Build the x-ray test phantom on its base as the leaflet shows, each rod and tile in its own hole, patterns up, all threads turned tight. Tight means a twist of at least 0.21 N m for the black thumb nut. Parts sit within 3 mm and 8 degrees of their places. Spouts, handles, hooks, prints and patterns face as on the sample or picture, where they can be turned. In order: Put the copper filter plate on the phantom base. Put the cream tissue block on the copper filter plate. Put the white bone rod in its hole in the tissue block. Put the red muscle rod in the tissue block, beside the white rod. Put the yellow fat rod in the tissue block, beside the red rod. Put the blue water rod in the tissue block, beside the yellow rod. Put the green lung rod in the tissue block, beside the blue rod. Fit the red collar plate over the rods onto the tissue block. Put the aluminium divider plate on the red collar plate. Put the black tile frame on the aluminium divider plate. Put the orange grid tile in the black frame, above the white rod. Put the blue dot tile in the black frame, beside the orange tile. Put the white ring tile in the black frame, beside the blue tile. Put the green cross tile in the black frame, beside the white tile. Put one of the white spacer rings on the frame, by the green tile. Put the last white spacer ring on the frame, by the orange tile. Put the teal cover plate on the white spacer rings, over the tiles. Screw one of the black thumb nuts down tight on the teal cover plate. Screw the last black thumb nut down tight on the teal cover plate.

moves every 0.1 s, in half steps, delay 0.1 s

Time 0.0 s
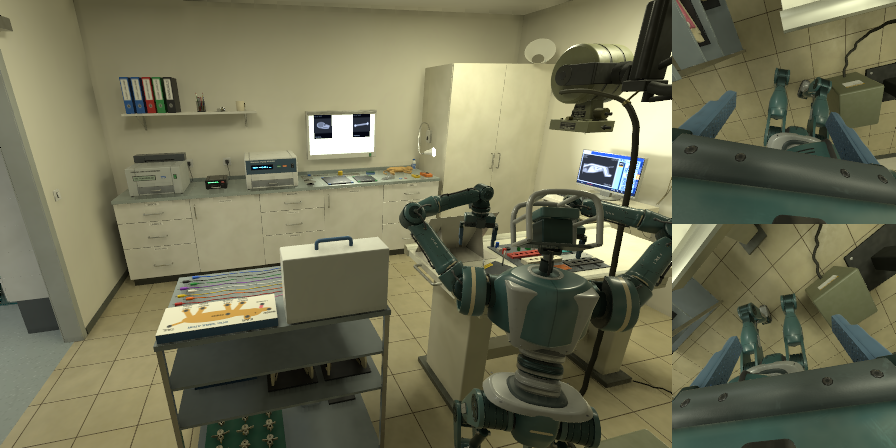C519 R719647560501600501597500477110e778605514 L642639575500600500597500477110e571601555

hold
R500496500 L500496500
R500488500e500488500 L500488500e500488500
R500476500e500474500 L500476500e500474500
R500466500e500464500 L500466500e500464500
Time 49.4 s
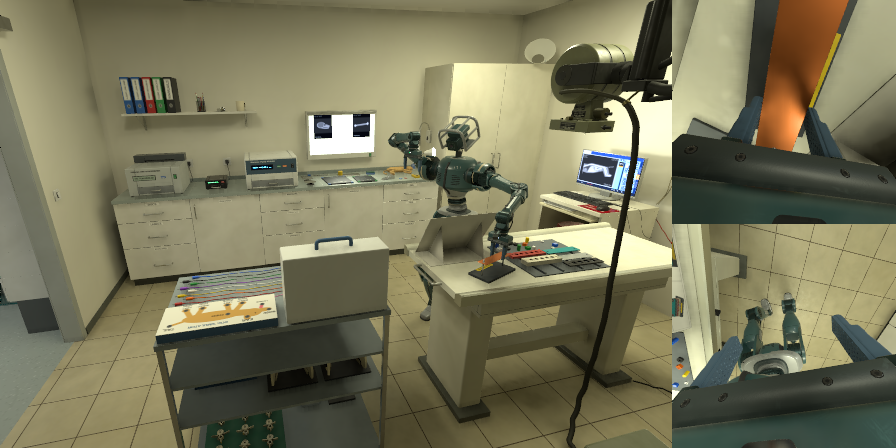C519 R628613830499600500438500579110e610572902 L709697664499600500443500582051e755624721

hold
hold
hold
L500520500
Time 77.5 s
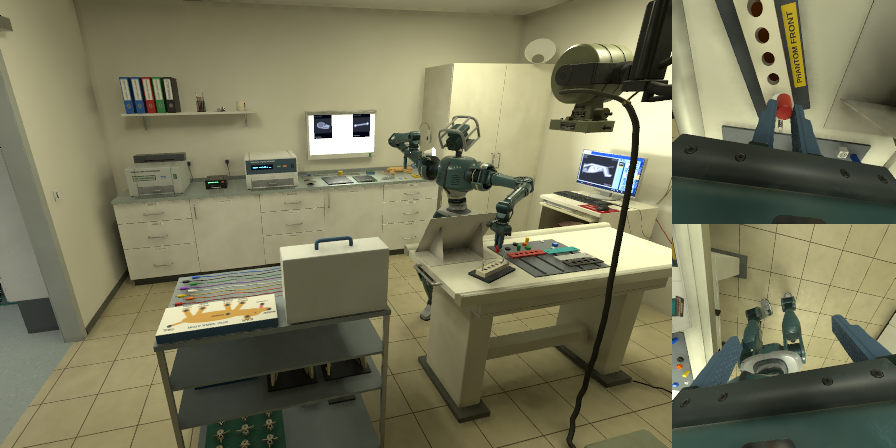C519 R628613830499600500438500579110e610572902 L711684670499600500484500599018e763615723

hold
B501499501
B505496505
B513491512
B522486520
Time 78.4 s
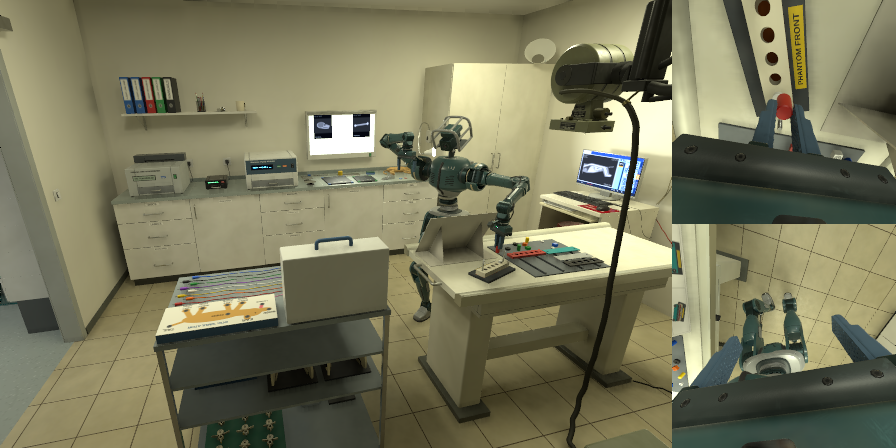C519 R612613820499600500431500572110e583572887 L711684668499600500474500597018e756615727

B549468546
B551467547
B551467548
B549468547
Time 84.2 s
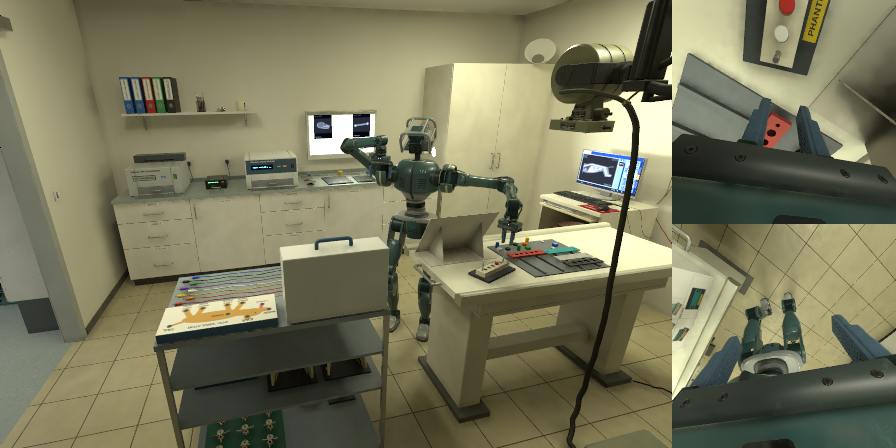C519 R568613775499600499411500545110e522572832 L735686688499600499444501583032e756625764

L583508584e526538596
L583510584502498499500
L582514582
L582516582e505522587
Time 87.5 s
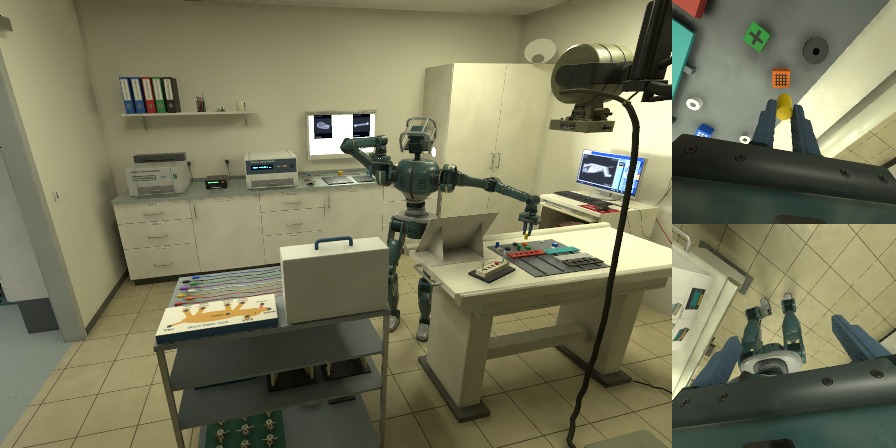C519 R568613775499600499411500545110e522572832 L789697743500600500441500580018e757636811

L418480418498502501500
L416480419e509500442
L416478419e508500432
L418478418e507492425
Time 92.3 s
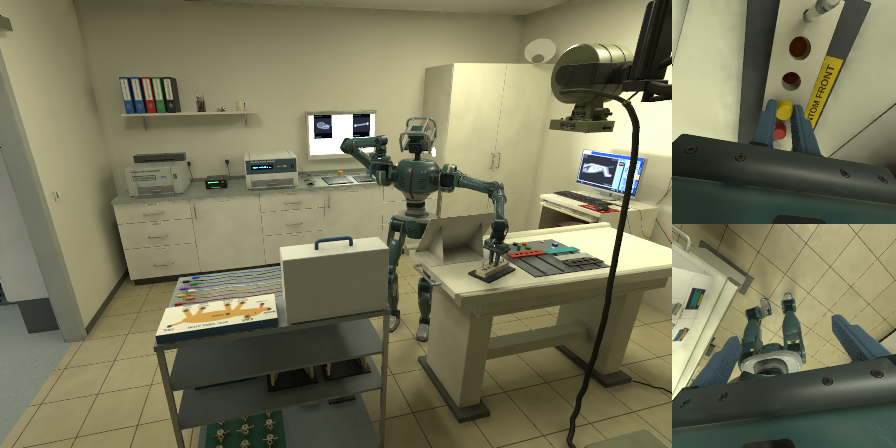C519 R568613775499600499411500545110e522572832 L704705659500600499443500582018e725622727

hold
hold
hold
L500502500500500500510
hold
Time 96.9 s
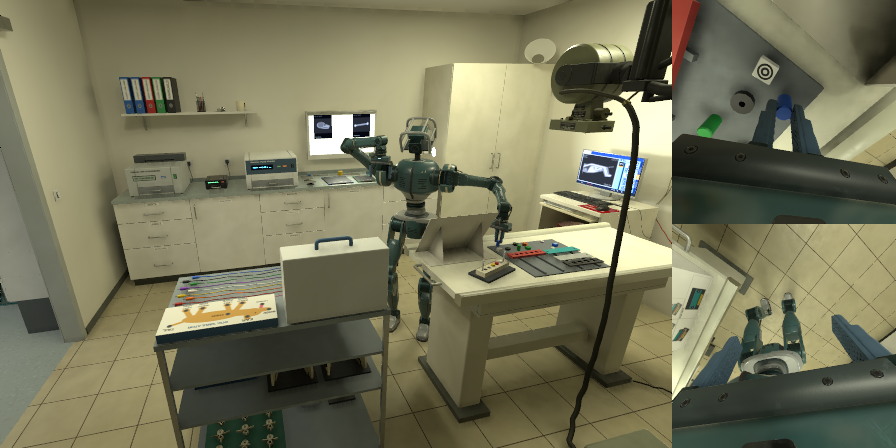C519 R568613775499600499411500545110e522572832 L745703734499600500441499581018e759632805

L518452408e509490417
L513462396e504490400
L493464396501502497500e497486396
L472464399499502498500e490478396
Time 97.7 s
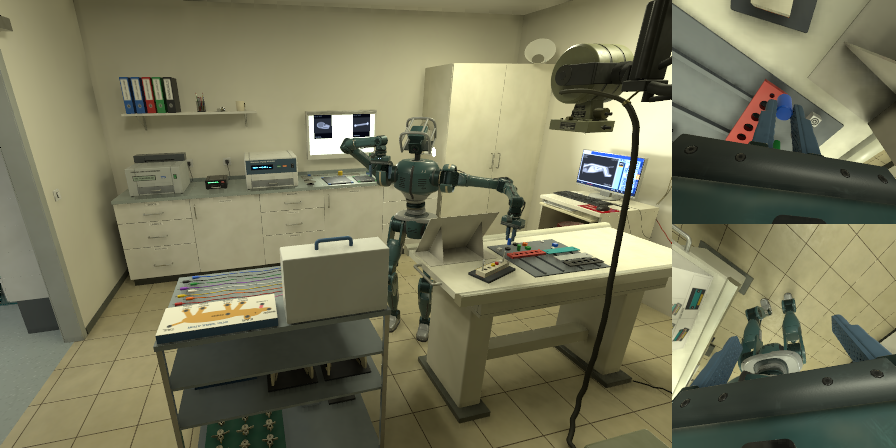C519 R568613775499600499411500545110e522572832 L737684692500600501442499581018e755624762

L423468424
L420468426
L420468426498502501500
L420468426e434470422
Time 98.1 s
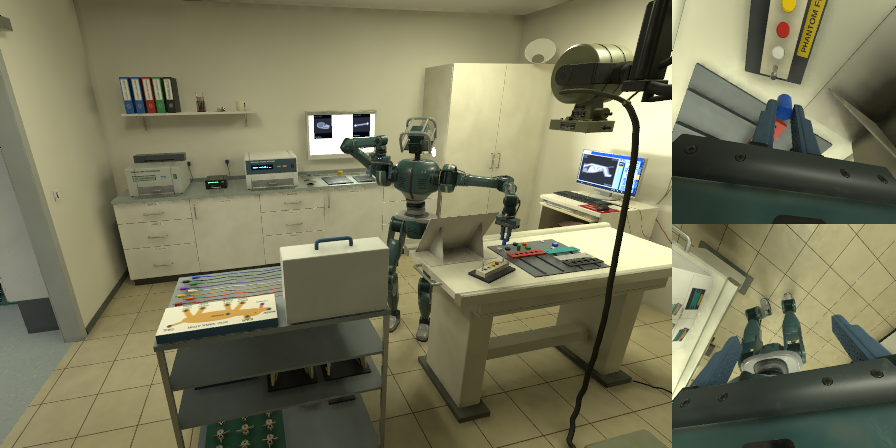C519 R568613775499600499411500545110e522572832 L720677675500600501443500582018e744617744

L421472427e426470424
L424482428e420478430
L434520438500502500500e422492442
L449556453e435510456
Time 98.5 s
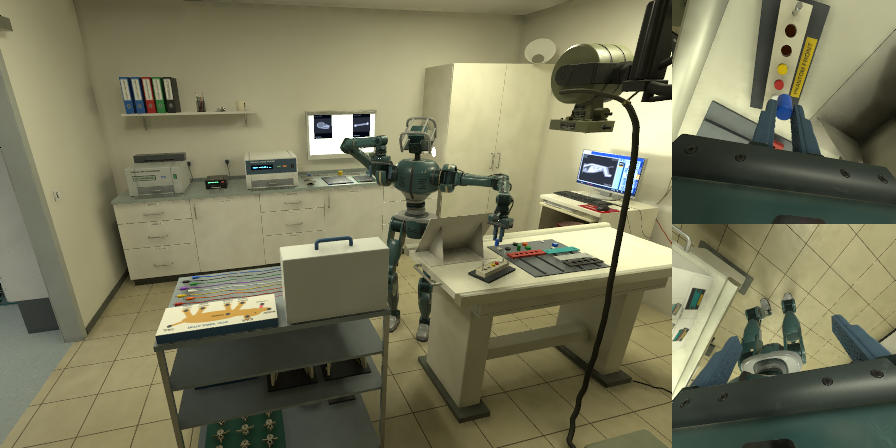C519 R568613775499600499411500545110e522572832 L702673659500600501443499582018e727613728

L474584473
L492594490
L502578499
L501552502
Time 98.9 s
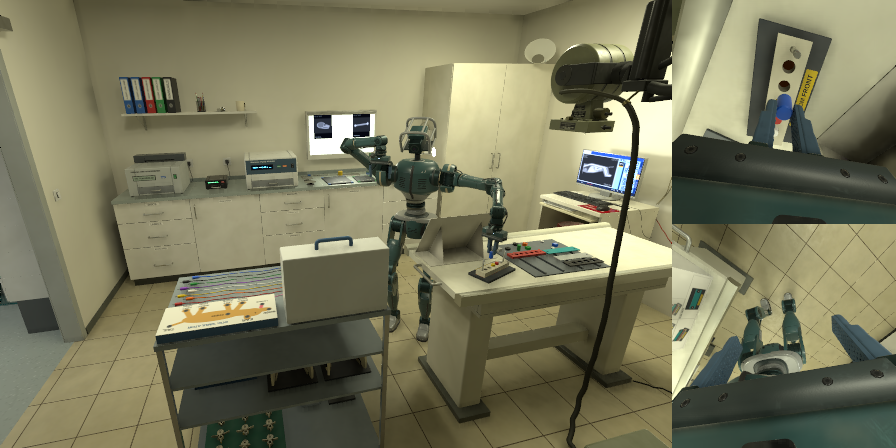C519 R568613775499600499411500545110e522572832 L697691654500600501444499583018e720619724

L501524502
hold
L500500500
hold
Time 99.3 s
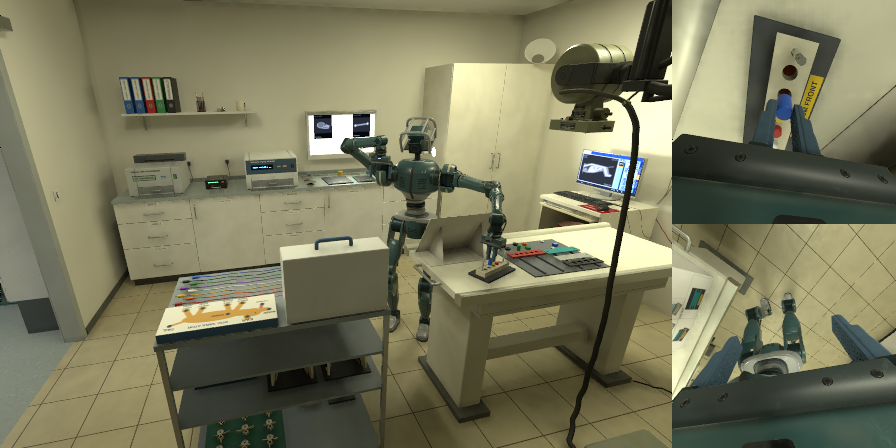C519 R568613775499600499411500545110e522572832 L697695655500600500444499583018e719621724

hold
L500504500
L501508502
L501510502
L500510500
L500510500
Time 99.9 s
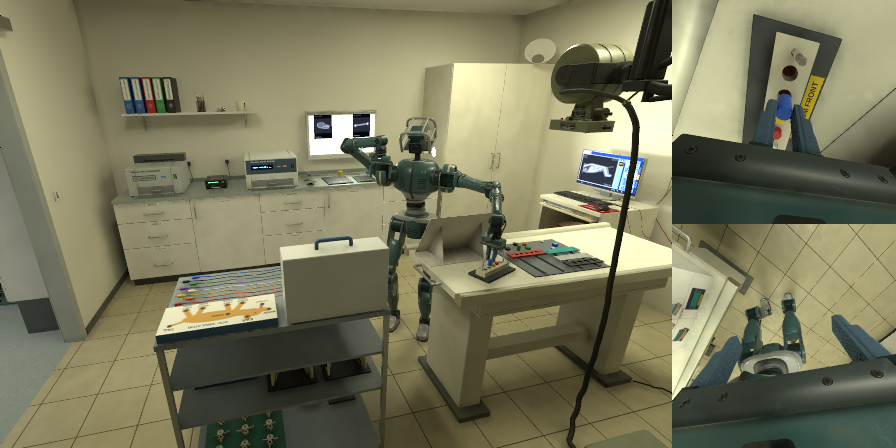C519 R568613775499600499411500545110e522572832 L697697655500600500444499583018e719622724

L500510500
L500510500498500501500
L500510500
L500510500
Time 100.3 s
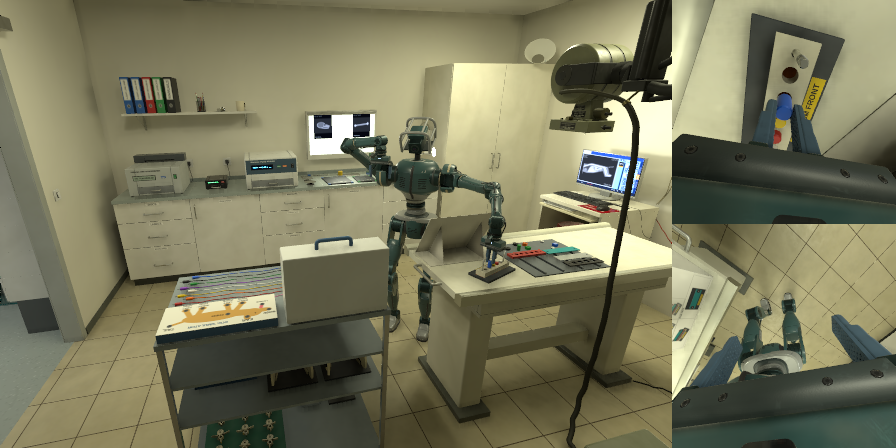C519 R568613775499600499411500545110e522572832 L697699655499600500444500583018e719623724

L500510500
L500510500
L500510500
L500510500
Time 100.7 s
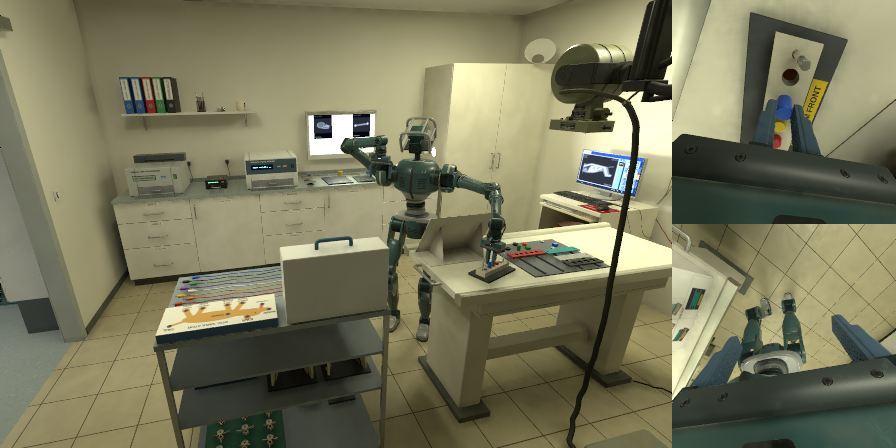C519 R568613775499600499411500545110e522572832 L697702655499600500444500583018e719624723

L500510500
L500510500
L500510500
L500510500
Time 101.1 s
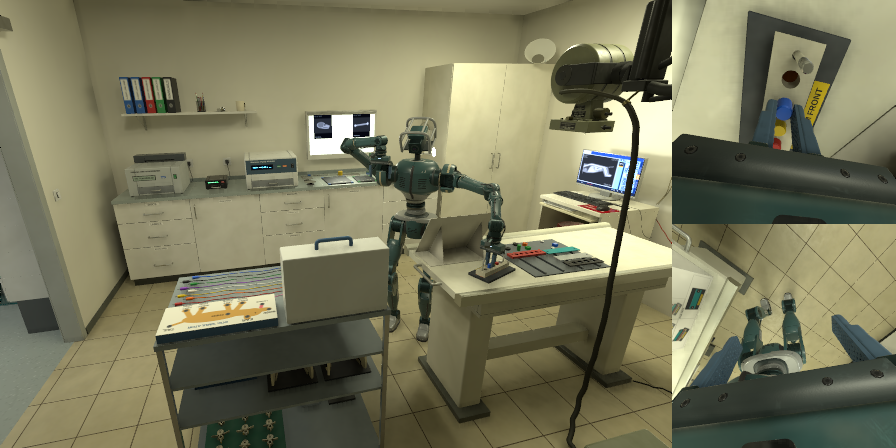C519 R568613775499600499411500545110e522572832 L697704655499600500444500583018e718625723

L500508500
L500506500
hold
hold
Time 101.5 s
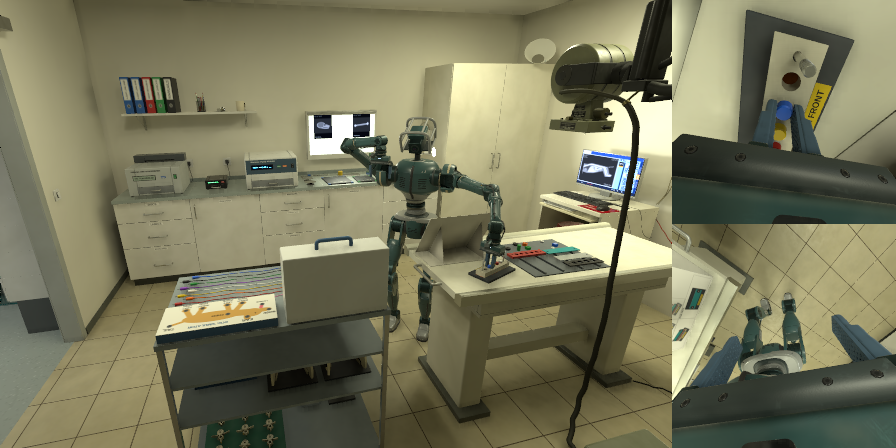C519 R568613775499600499411500545110e522572832 L697705655499600500444500583018e718625723

L500500500500500500510
hold
hold
hold
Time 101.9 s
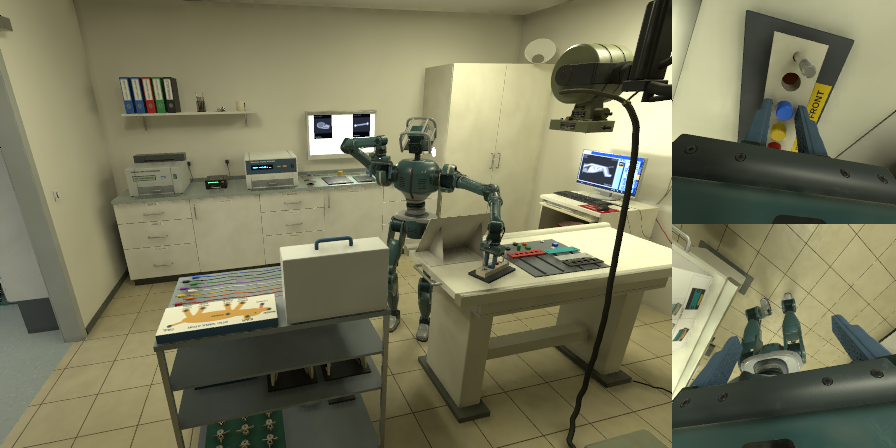C519 R568613775499600499411500545110e522572832 L697705655499600500444500583028e718625723

L500490500
L500468500
L500440500e514468504
L501412502e518458508
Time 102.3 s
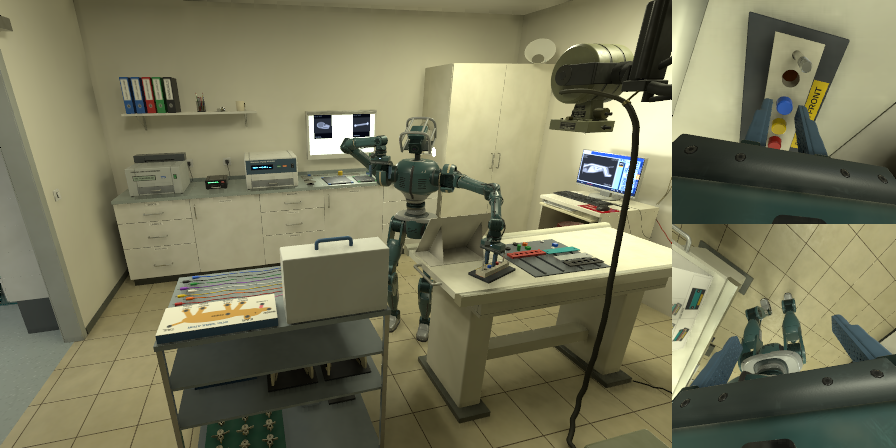C519 R568613775499600499411500545110e522572832 L697698655499600500444500583028e720622724

L516406516e536458519
L541418537
L563450559502498499504
L575488573
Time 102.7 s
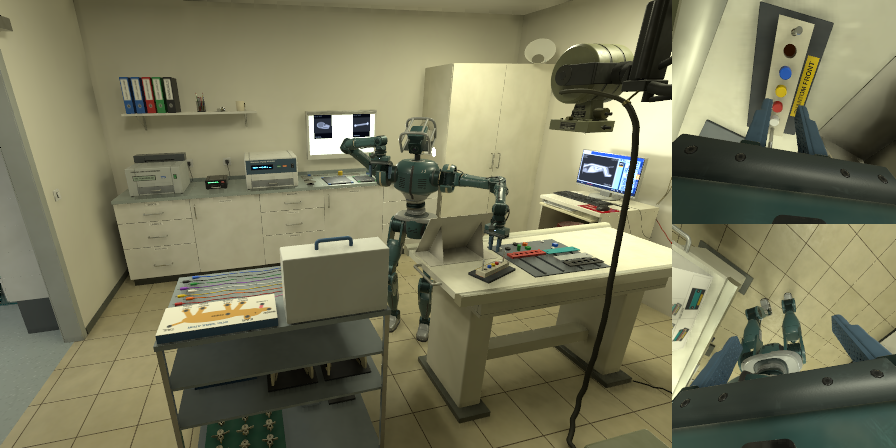C519 R568613775499600499411500545110e522572832 L705681662500600500443500582030e732615732

L581516576
L584524577
L582524578500498500500
L582524578
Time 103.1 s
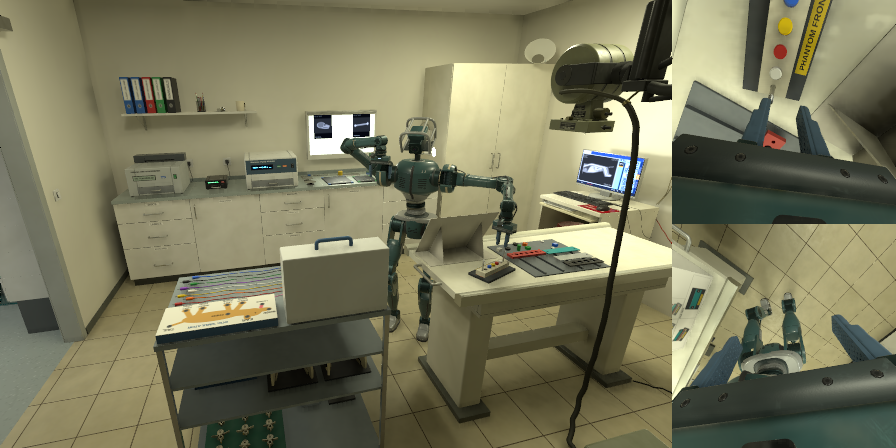C519 R568613775499600499411500545110e522572832 L723686679500600499443500582032e749620750

L582524578
L583524580
L582522578501498502500e532526590
L582522578e524526589
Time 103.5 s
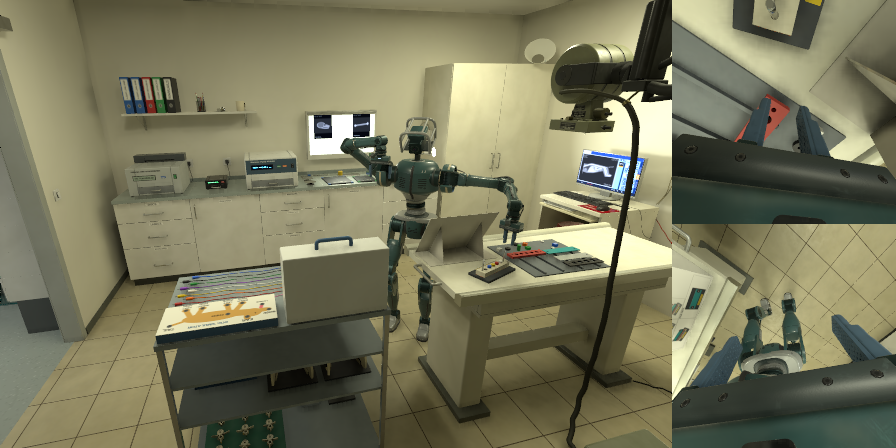C519 R568613775499600499411500545110e522572832 L742691697499600499442500581032e758625770

L582524578e518518586
L584524577e512516583
L581522576502498499500e506514577
L577522574e502508570
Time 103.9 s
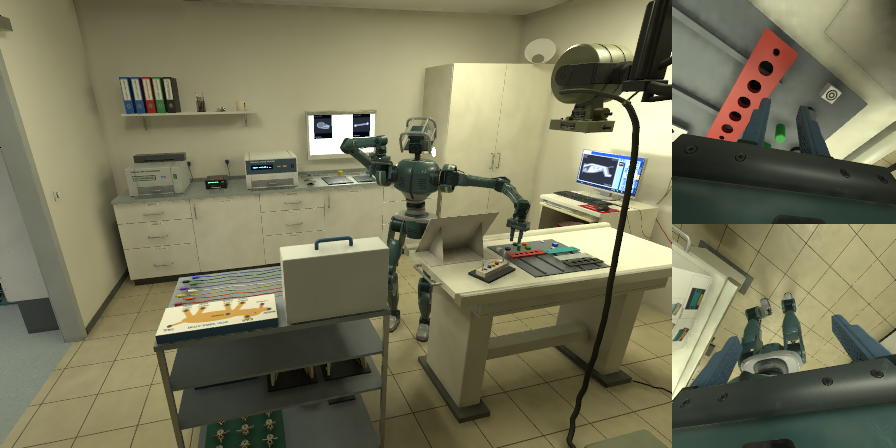C519 R568613775499600499411500545110e522572832 L760696714499600500441500581032e760629789

L566520562e500504557
L548514545e499504535
L528508526
L512502509
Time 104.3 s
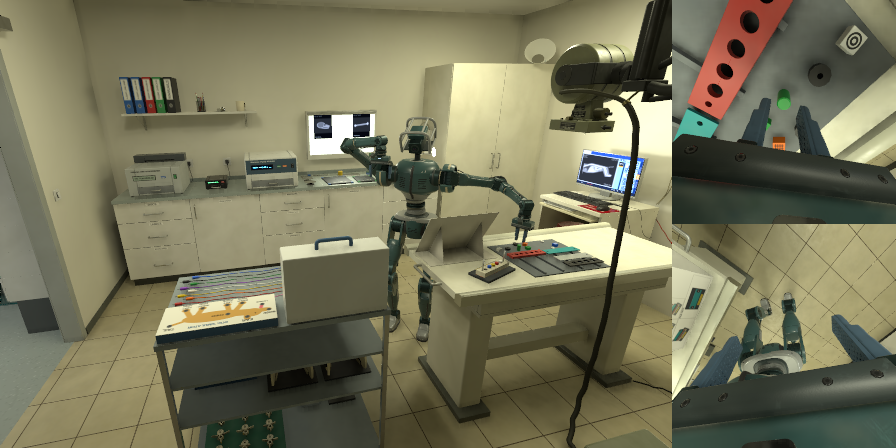C519 R568613775499600499411500545110e522572832 L771699724499600500441500581032e760630798

hold
hold
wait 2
L498520501
L497540499499498498500
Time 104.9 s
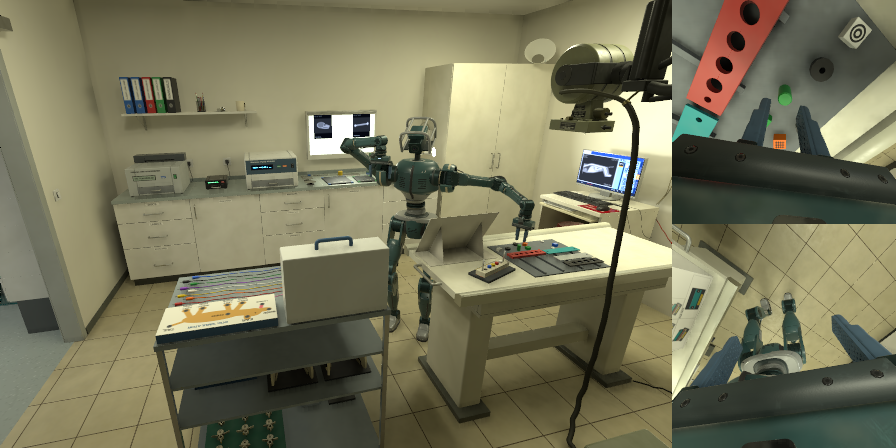C519 R568613775499600499411500545110e522572832 L771700725499600500441500581032e760630798

L497542499
L500534500498500501479
L500520500
hold
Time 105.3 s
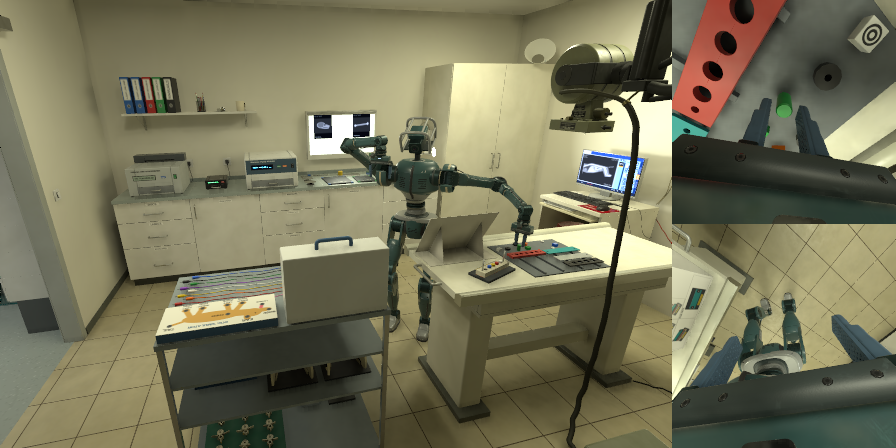C519 R568613775499600499411500545110e522572832 L771708725500600499440500580022e760631797

hold
L499496498
L498480492500500500492
L492462482e501496490
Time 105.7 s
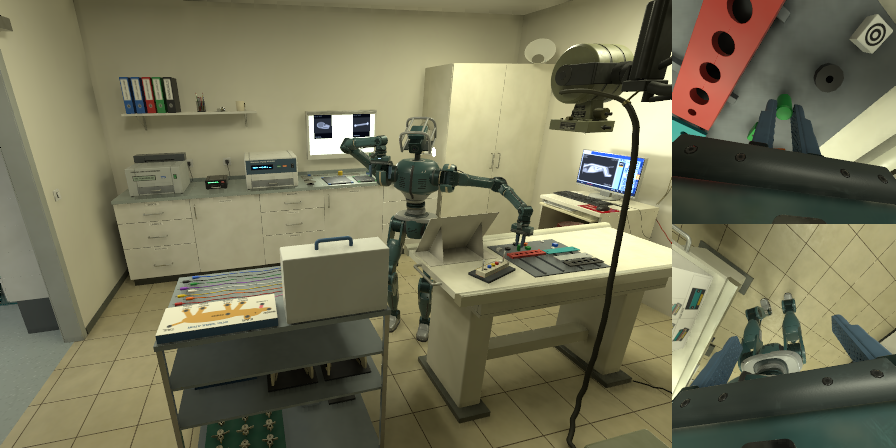C519 R568613775499600499411500545110e522572832 L771707724500600499440500580018e760631796

L479456454e501498465
L467462424
L460476403502502499500
L455488394
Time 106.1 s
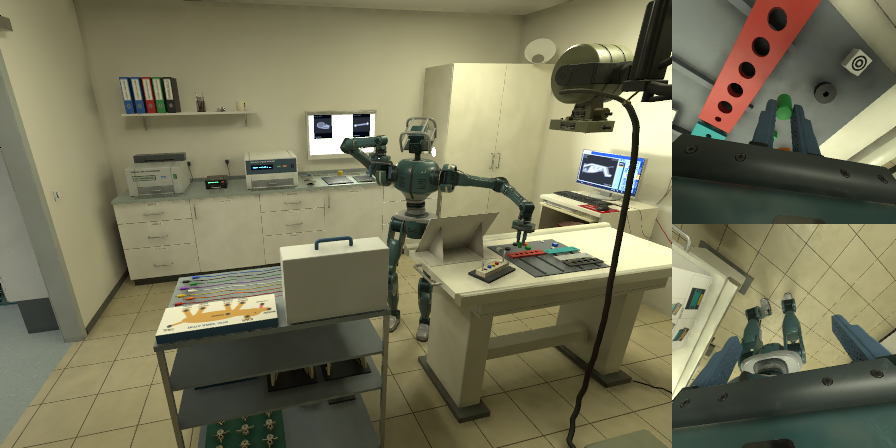C519 R568613775499600499411500545110e522572832 L766699712499600499441500580018e760629783

L455492390
L455494390
L452492389497502499500
L452492389
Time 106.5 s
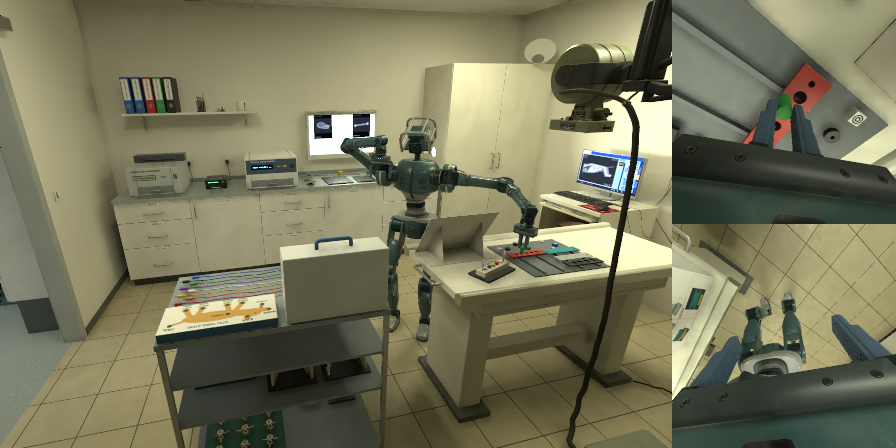C519 R568613775499600499411500545110e522572832 L755697688500600500441500581018e753622758

L449492391
L441492393
L430492402499502498500
L420490409
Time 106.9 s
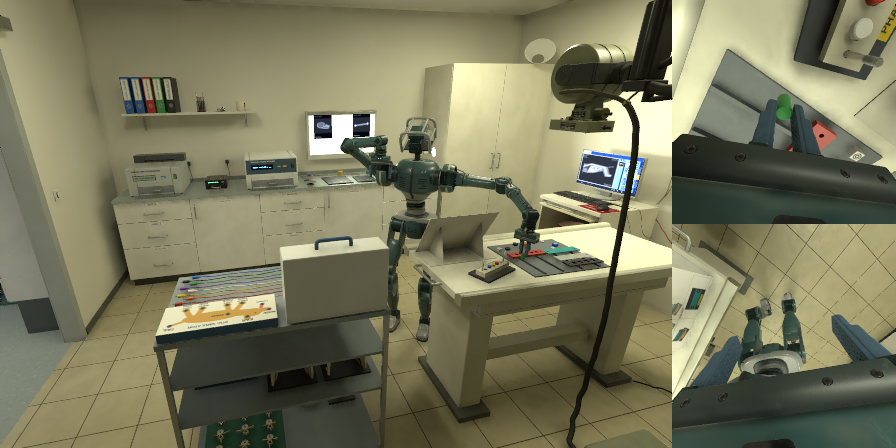C519 R568613775499600499411500545110e522572832 L743695664500600500442500581018e735620734

L408490425
L397492443500502500500
L389492468
L388494487e472480486
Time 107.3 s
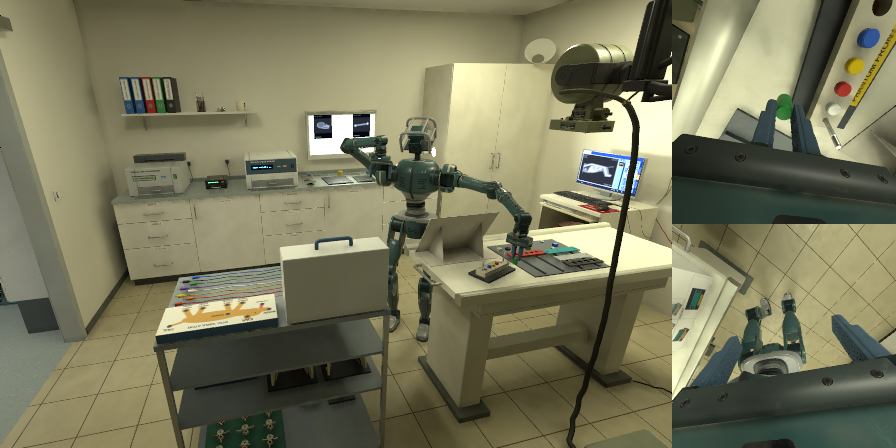C519 R568613775499600499411500545110e522572832 L721693649500600500443500582018e717622723

L402494500
L416496505
L428500506
L436504504
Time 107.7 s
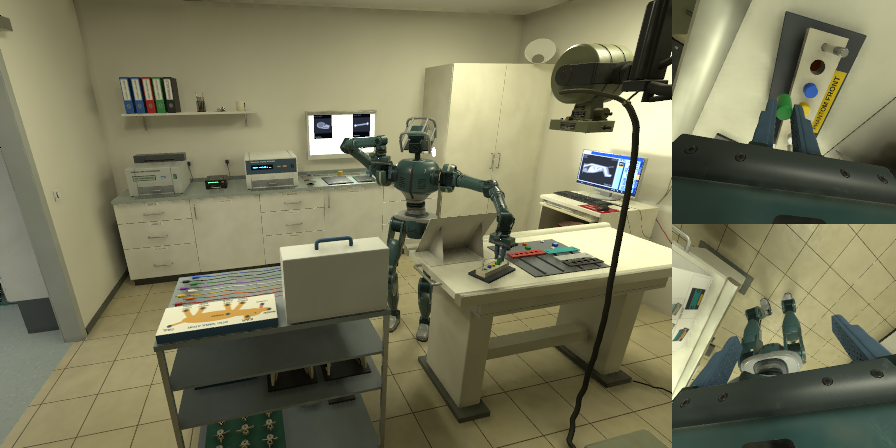C519 R568613775499600499411500545110e522572832 L701692649500600500443500582018e714619721

L447512504
L461520503500502500500
L480514502
L496504500
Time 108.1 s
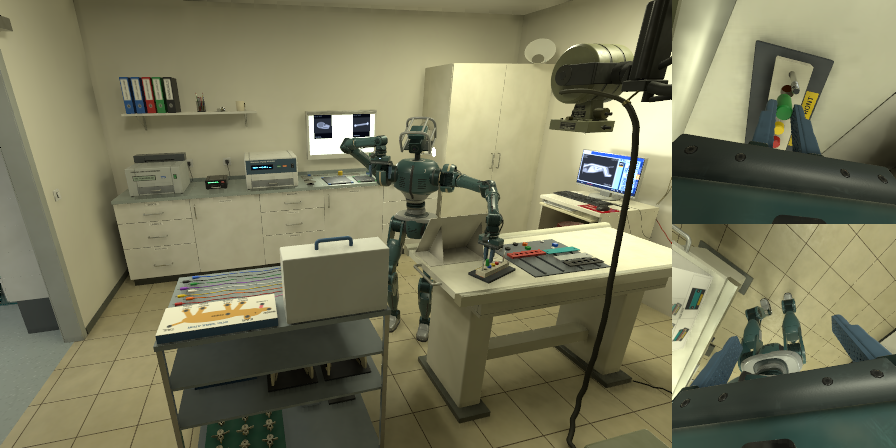C519 R568613775499600499411500545110e522572832 L690695650500600500444500583018e711620720

hold
hold
L500502500
L500506500
L500510500
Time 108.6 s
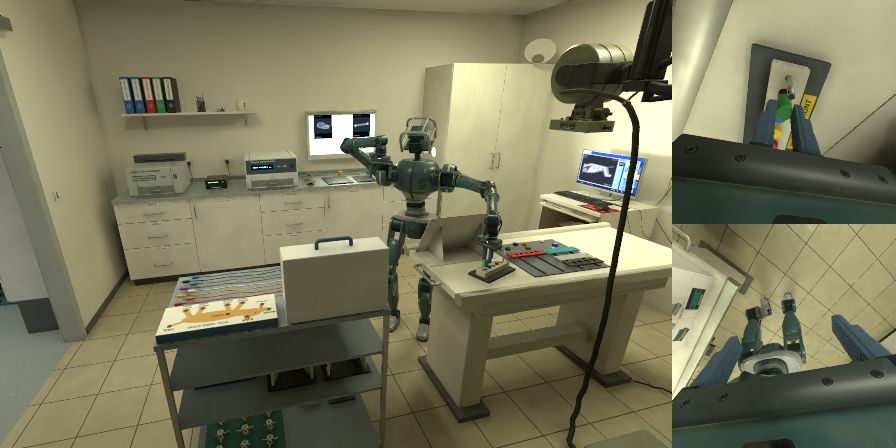C519 R568613775499600499411500545110e522572832 L690696650500600500444500583018e711620720

L500512500498500501500
L500510500
L500510500
L500510500
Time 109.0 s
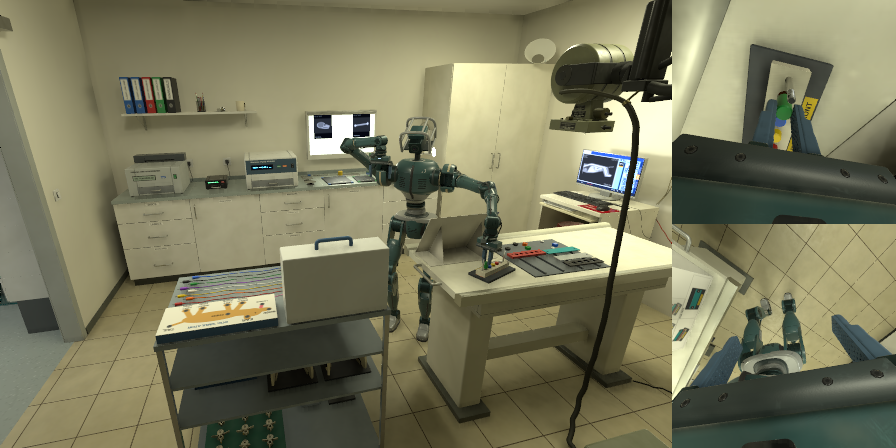C519 R568613775499600499411500545110e522572832 L690698650500600499444501583018e711621720

L498510501
L500510500
L500510500
L500510500e494498497
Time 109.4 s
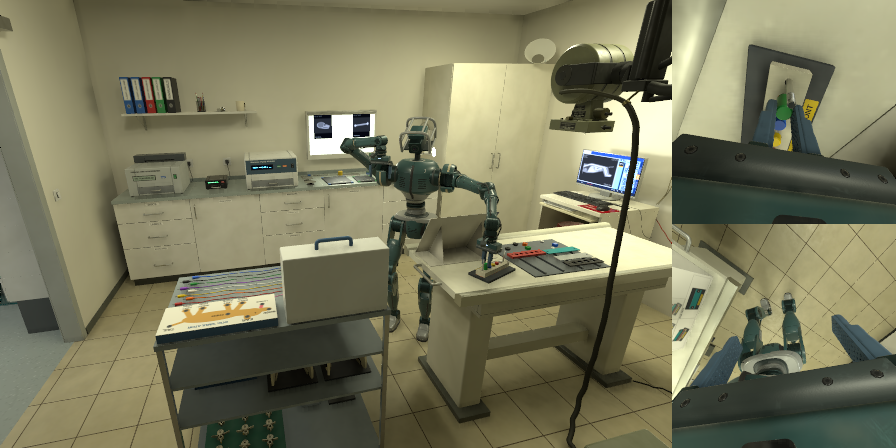C519 R568613775499600499411500545110e522572832 L690701650500600499444501583018e710622720

L500510500
L500510500
L501510502
L500510500
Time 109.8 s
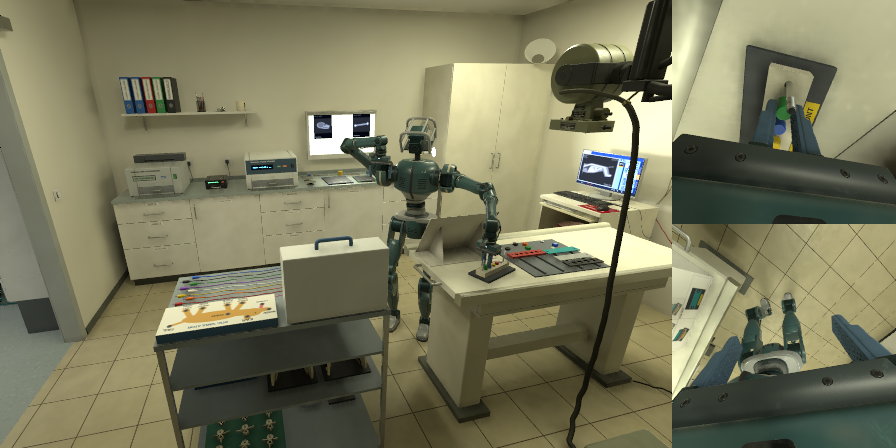C519 R568613775499600499411500545110e522572832 L690703650500600499444501583018e709623719

L500510500
L500510500
L500510500
L500508500
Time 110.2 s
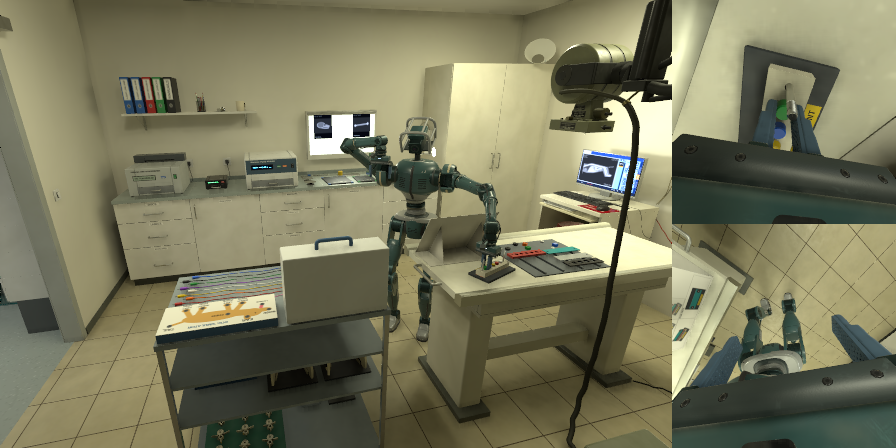C519 R568613775499600499411500545110e522572832 L690705650500600499444501583018e708624719

L500504500
hold
hold
L500502500501500502510
hold
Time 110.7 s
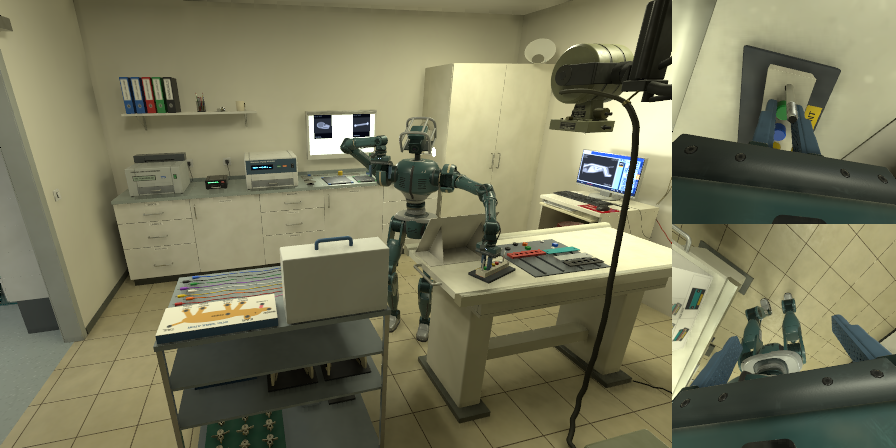C519 R568613775499600499411500545110e522572832 L690705650499600499444500583021e708624719

hold
hold
L504488500
L511470503
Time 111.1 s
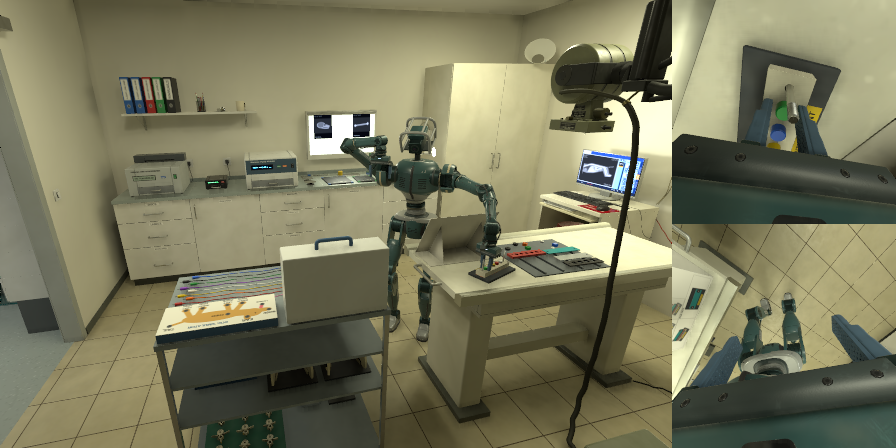C519 R568613775499600499411500545110e522572832 L690705650499600499444500583028e709624719

L533462507500504500500
L563466515500506500500
L587480520500508500536
L599494523500510500500
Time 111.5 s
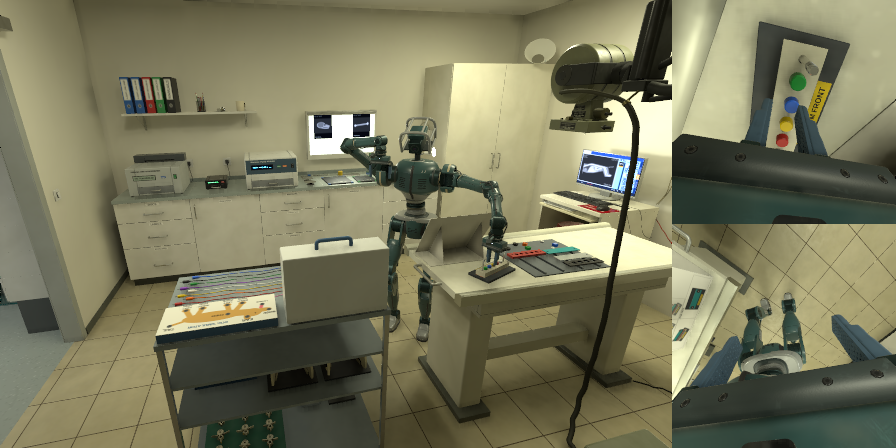C519 R568613775499600499411500545110e522572832 L703698653499600499447500585029e719620724

Re500500500 L608502525500512500500e554496532
L611504530502512499500
L610506537502512499500
L608506546500512500500
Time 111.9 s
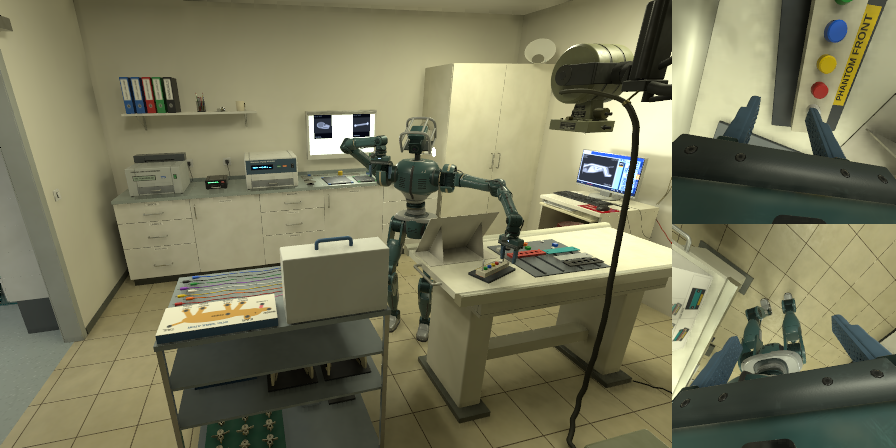C519 R568613775499600499411500545110e522572832 L727699660499600500455500589064e732620731

L605506554500512500500
L598506562500512500500
L593506569500512500500
L589506574500512500500
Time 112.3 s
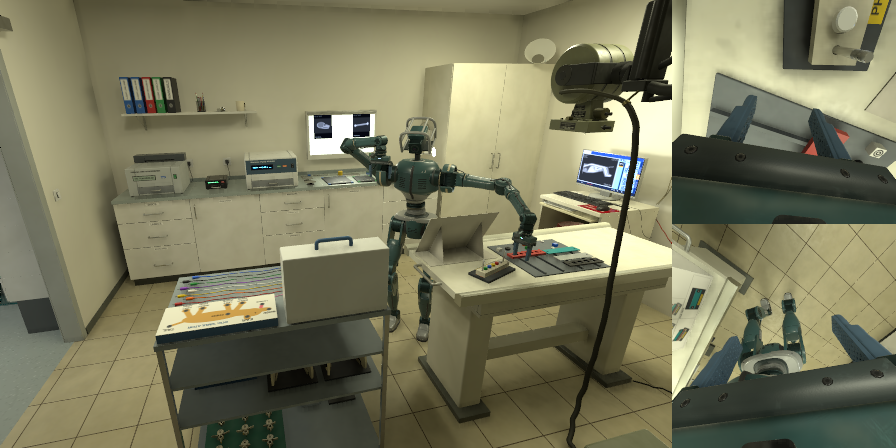C519 R568613775499600499411500545110e522572832 L749700673499600499464500593064e745621745

L585506579500512500500
L581504583500512500500
L575504586500512500500e538514582
L572506584502512499500e531518581
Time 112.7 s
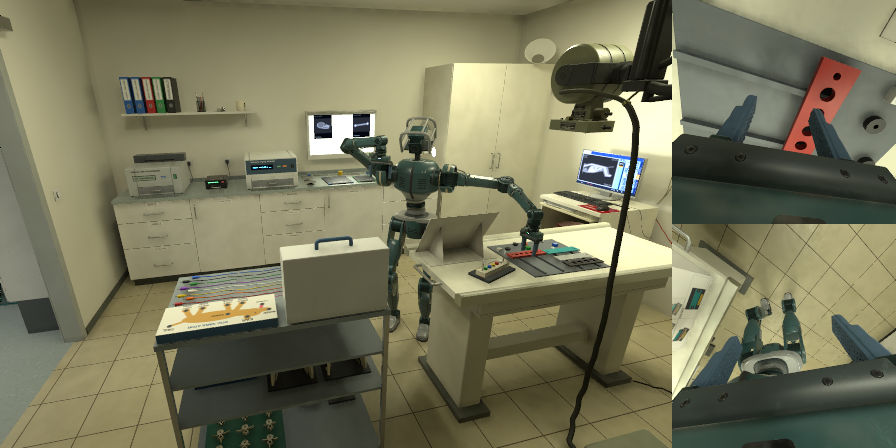C519 R568613775499600499411500545110e522572832 L767701691499600499473501596064e755623763

L559506573502510499500
L543504554500506500500
L525502529500504500500
L511500512
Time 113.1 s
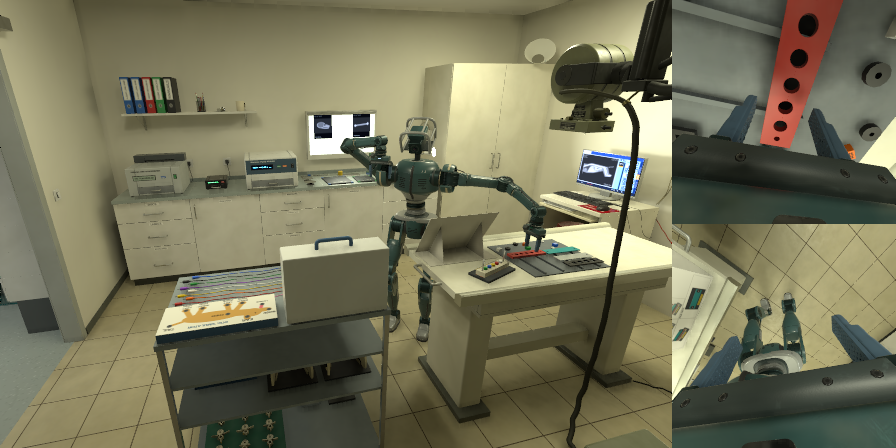C519 R568613775499600499411500545110e522572832 L777702704499600499478501598064e759625774

hold
hold
hold
L500522500
L497540499
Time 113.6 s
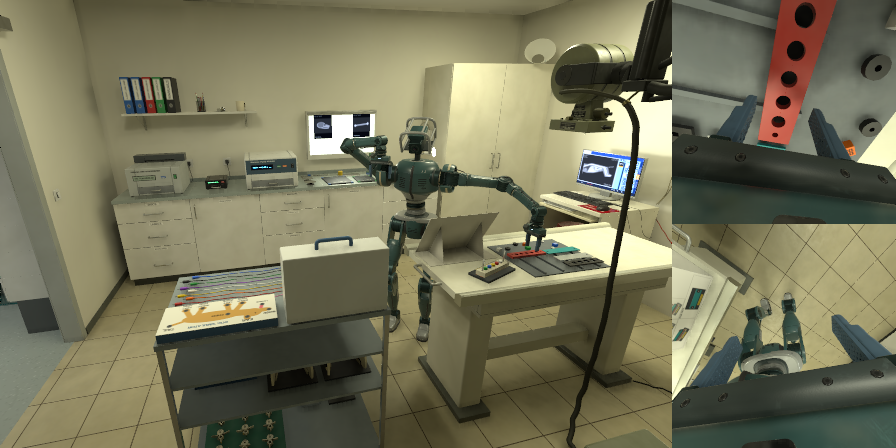C519 R568613775499600499411500545110e522572832 L777702704499600499478501598064e758625773

L497542499
L500534500500500500479
L501520502
L500506500
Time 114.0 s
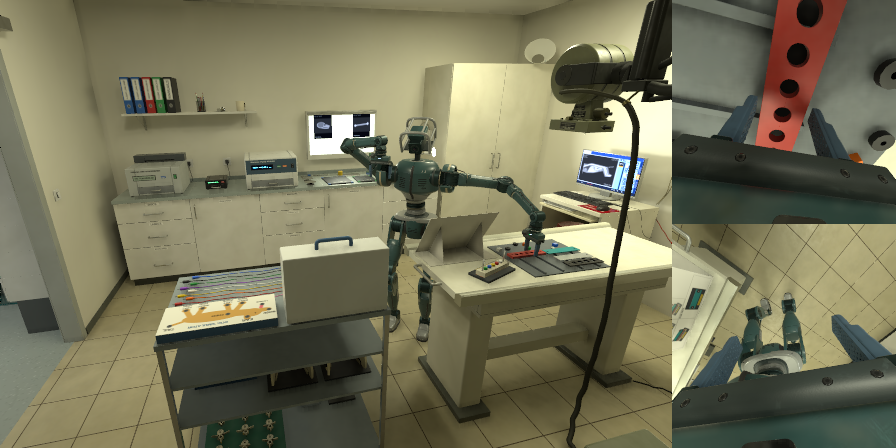C519 R568613775499600499411500545110e522572832 L777711704500600500478500598054e758625770

hold
L499498498500498500500
L495482496500494500500
L490462490500488500500
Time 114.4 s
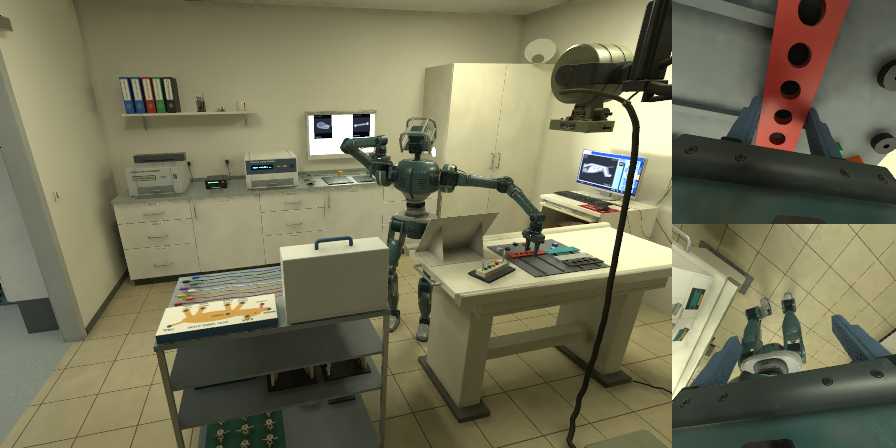C519 R568613775499600499411500545110e522572832 L777711704500600500477500597051e758625770

L477442476500470500500
L464428460500454500500
L458426453500446500500
L457430451500442500500
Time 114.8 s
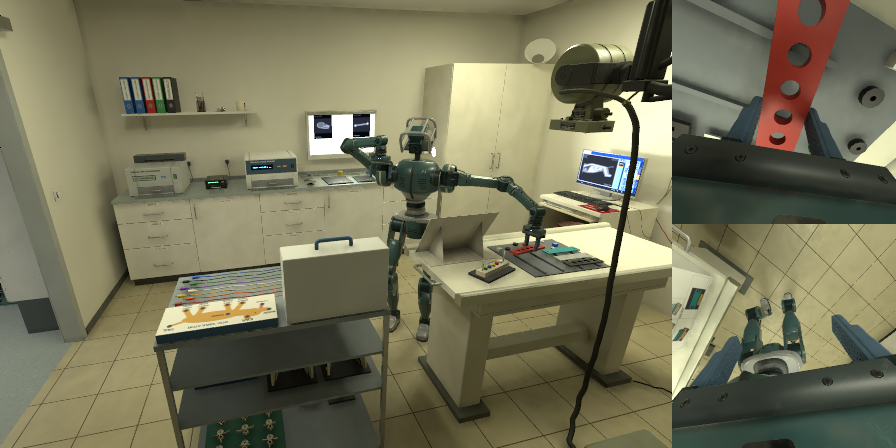C519 R568613775499600499411500545110e522572832 L771697697500600499453500588051e757623769

L459436454500444500500
L461440458500448500500
L470454466500460500490
L480470477500472500500
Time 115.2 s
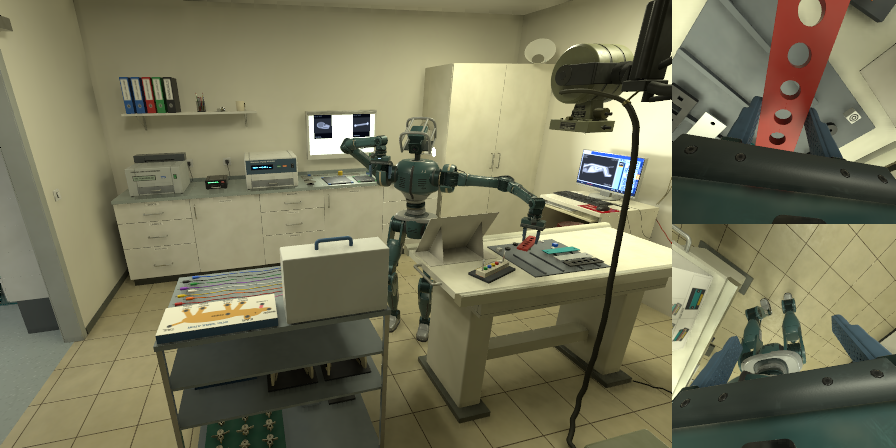C519 R568613775499600499411500545110e522572832 L762683688500600500422500562051e755622762

L490484490500486500500
hold
hold
L500500500
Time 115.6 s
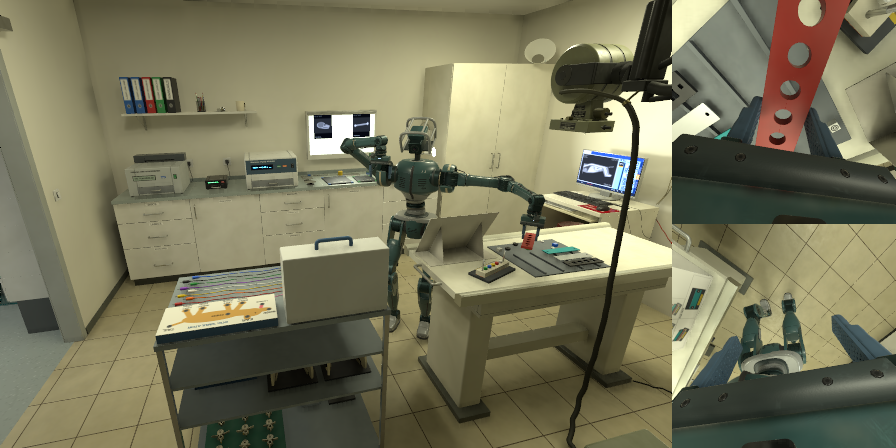C519 R568613775499600499411500545110e522572832 L761681686500600500416500555051e754622761

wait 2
B497502497
B491506489
B482511477
B473517465
